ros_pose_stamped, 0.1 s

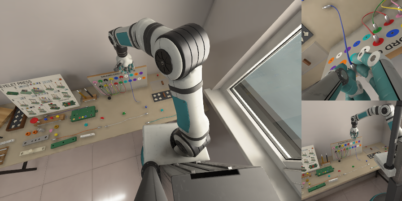R 562 308 300, 10 2 -99, 98 19 11, 24, tips 0 28 100, 15 -5 147, 10 12 146, -11 12 146, -16 -5 147. Base. Camera 7 183 837, 48 -4 -88, -8 -100 0
pose: {position: {x: 0.5624, y: 0.3076, z: 0.3000}, orientation: {x: 0.637, y: 0.769, z: 0.039, w: 0.035}}
gripper: {position: 0.0241}
thumb: {thumb_x: 0.0000, thumb_y: 0.0281, thumb_z: 0.1002}
index: {index_x: 0.0151, index_y: -0.0051, index_z: 0.1471}
middle: {middle_x: 0.0104, middle_y: 0.0125, middle_z: 0.1461}
ring: {ring_x: -0.0106, ring_y: 0.0118, ring_z: 0.1460}
little: {little_x: -0.0156, little_y: -0.0051, little_z: 0.1467}
base: {forward: 0.0000, left: 0.0000, turn_left: 0.000}

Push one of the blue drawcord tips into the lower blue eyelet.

pose: {position: {x: 0.5626, y: 0.3076, z: 0.2998}, orientation: {x: 0.637, y: 0.769, z: 0.039, w: 0.035}}
gripper: {position: 0.0089}
thumb: {thumb_x: 0.0000, thumb_y: 0.0279, thumb_z: 0.1008}
index: {index_x: 0.0150, index_y: -0.0051, index_z: 0.1471}
middle: {middle_x: -0.0028, middle_y: 0.0113, middle_z: 0.1410}
ring: {ring_x: 0.0028, ring_y: 0.0102, ring_z: 0.1407}
little: {little_x: -0.0155, little_y: -0.0051, little_z: 0.1467}
